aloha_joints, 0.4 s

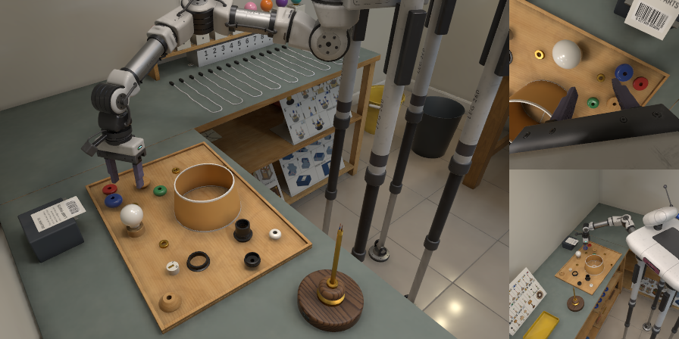R joints 23 100 -109 83 -76 67 -8, 811 184 120, 4 10 -99, 90 -44 -1, 64. Torso joints 667. Base. Camera 580 1016 762, -10 -78 -61, -99 14 -3
[0.397, 1.747, -1.897, 1.445, -1.322, 1.173, -0.134, 0.58, 0.667, 0.000, 0.000, 0.000]

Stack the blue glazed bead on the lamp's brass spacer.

[0.290, 1.637, -1.960, 1.101, -1.325, 1.245, -0.318, 0.58, 0.667, 0.000, 0.000, 0.000]
